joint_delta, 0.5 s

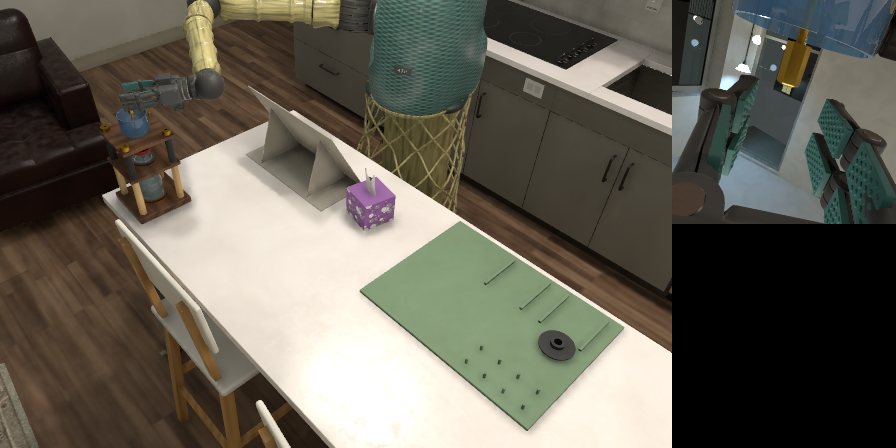R joints 100 70 76 108 7 96 95, 800 -632 390, 52 -85 -8, 85 52 -1, 50. Torso joints 763. Base. Camera 1933 480 1250, -68 -28 -67, -39 92 1

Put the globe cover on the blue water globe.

R521466540451652516465504 B500500500
